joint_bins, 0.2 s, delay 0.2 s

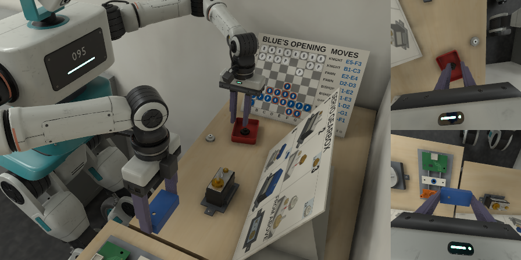R joints 112 38 -109 92 -73 85 -130, 494 -199 141, 0 0 -100, 0 100 0, 89. L joints 98 51 -103 95 -85 83 -46, 490 279 61, 0 0 -100, -100 -1 0, 30. Torso joints 245. Camera 793 -581 720, -38 70 -61, 89 46 -2

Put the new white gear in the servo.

128 128 128 128 128 128 128 158 130 125 123 150 125 123 156 87 128
